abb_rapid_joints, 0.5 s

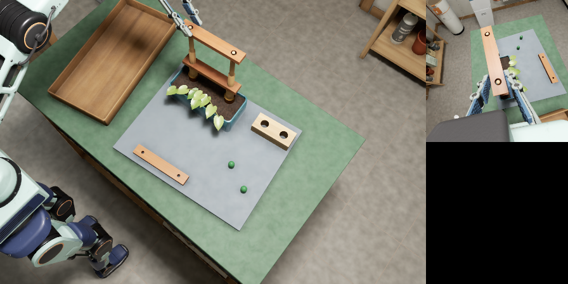R joints -4 53 1 43 141 -86 -87, 700 -120 375, 5 -62 -79, -100 -9 1, 35. Torso joints 452. Base. Camera 181 -638 1276, 29 24 -93, 64 -76 0
MoveAbsJ [-4.0,52.8,1.4,43.1,140.6,-85.9,-86.7], vmax, fine, tool0;
g_MoveTo 35.1;
Set_torso [452.0];
Set_base [0.0,0.0,0.0];

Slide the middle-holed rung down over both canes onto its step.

MoveAbsJ [-3.9,52.8,1.7,46.0,140.3,-83.6,-84.8], vmax, fine, tool0;
g_MoveTo 0.5;
